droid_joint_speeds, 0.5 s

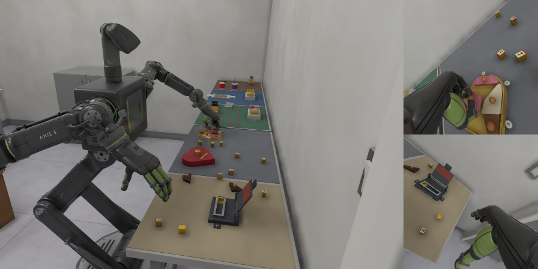R joints 98 116 -73 134 91 -75 20, 287 -422 203, 0 -1 -100, 100 -1 0, 96, tips 15 -12 123, 21 106 124, 4 106 125, -13 107 122, -28 104 102. L joints 54 104 -78 115 78 -29 15, 364 468 29, 1 -1 -100, -100 8 -1, 3, tips 18 -34 106, 19 -57 108, 7 -45 63, -10 -43 56, -22 -42 51. Torso joints 350. Base. Camera 513 -1000 611, -13 92 -38, 99 15 3

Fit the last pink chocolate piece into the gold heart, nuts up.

[0.00, 0.00, 0.00, 0.00, 0.00, 0.00, 0.00, 0.00, 0.000, 0.000, 0.000, 0.000, 0.000, 0.000, 0.000, 0.000, 0.000, 0.000, 0.000, 0.000, 0.000, 0.000, 0.000, -0.04, -0.03, -0.06, -0.03, -0.10, 0.08, 0.08, 1.00, 0.000, 0.000, 0.000, 0.000, 0.000, 0.000, 0.000, 0.000, 0.000, 0.000, 0.000, 0.000, 0.000, 0.000, 0.000, 0.000, 0.000, 0.000, 0.000]
